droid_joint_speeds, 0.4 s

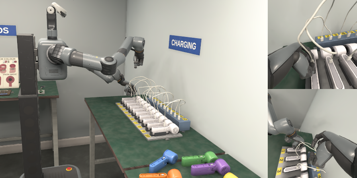R joints 65 45 -40 94 85 -78 -2, 624 -54 313, -8 2 -100, 53 85 -3, 6, tips 17 30 107, 25 62 109, 6 44 75, -13 40 67. L joints 49 46 -73 98 23 -49 105, 635 40 73, 8 -43 -90, -97 -23 3, 0, tips 16 -34 108, 24 -51 109, 6 -45 64, -13 -42 57. Torso joints 683. Base. Camera -14 -1729 627, 34 91 -25, 94 -34 5

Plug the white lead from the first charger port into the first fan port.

[0.00, 0.00, 0.00, 0.00, 0.00, 0.00, 0.00, 0.93, 0.000, 0.000, 0.000, 0.000, 0.000, 0.000, 0.000, 0.000, 0.000, 0.000, 0.000, 0.000, -0.01, -0.04, -0.01, -0.05, -0.02, 0.01, 0.00, 1.00, 0.000, 0.000, 0.000, 0.000, 0.000, 0.000, 0.000, 0.000, 0.000, 0.000, 0.000, 0.000, 0.000, 0.000, 0.000, 0.000]
